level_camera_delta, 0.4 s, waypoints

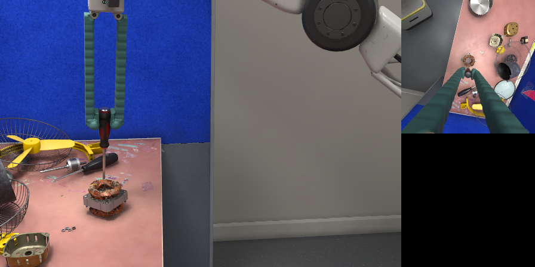R -239 375 1076, -9 100 3, -96 -8 -25, 25. Camera 1363, 0 36 93, 100 0 0

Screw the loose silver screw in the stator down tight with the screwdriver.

R501501499493575503476
